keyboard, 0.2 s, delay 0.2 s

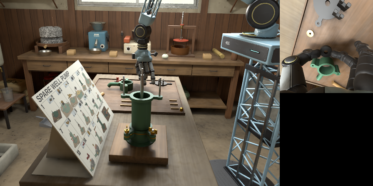R 22 441 1354, 1 100 0, 39 0 -92, 29, tips 0 -28 158, 30 95 175, 0 24 160, -30 107 171. Base. Camera 1392, 1 37 93, 100 -2 0

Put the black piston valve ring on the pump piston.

> r25 s49 q2 x15 ring 0 -2 1
